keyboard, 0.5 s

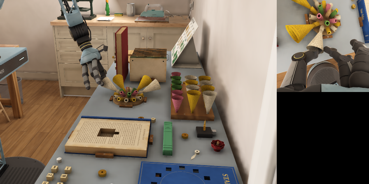R -180 489 1316, 42 83 -37, -33 -24 -91, 2, tips 0 -14 175, 30 94 176, 0 11 178, -30 98 175. Base. Camera 1379, 0 38 92, 100 0 0

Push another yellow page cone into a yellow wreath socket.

> a19 r27 w18 i4 e5 l2 z12 thumb 0 -4 0 index 0 24 -15 middle 0 4 0 ring 0 23 -16
